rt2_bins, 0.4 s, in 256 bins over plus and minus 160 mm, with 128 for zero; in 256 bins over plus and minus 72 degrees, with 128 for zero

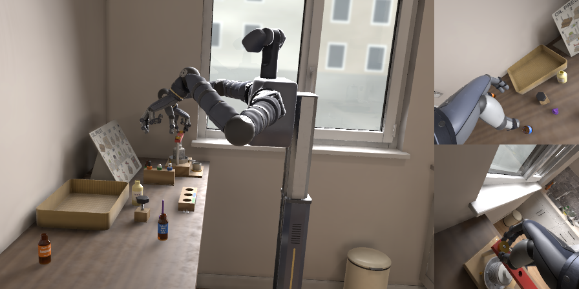R 436 -538 216, 0 0 -100, -94 -35 0, 20, tips 15 28 124, 23 64 126, 5 62 125, -10 43 56, -22 42 50. L 468 290 375, 0 0 -100, -100 0 0, 73, tips 15 -3 125, 24 -91 126, 7 -91 125, -10 -40 66, -22 -39 60. Base. Camera 298 1838 682, -3 -98 -22, -100 1 6

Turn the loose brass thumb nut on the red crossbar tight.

0 128 128 128 128 128 127 173 127 117 130 128 138 130 128 138 130 128 127 129 128 128 128 128 128 128 128 128 128 60 128 128 128 128 128 128 128 128 128 128 128 128 128 128 128 128 128 128
